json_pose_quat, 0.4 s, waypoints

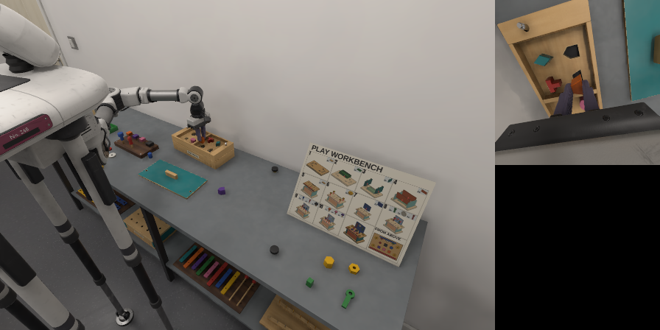R 721 -150 941, 0 1 -100, -95 33 0, 19. Base. Camera -287 -790 1651, 74 29 -61, 35 -94 -3
{"arm": {"position": [0.721, -0.150, 0.941], "rotation": [0.001, -0.580, 0.814, 0.003], "gripper": 0.019}, "base": [0.000, 0.000, 0.000]}

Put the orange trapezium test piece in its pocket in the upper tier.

{"arm": {"position": [0.721, -0.150, 0.916], "gripper": 0.010}}
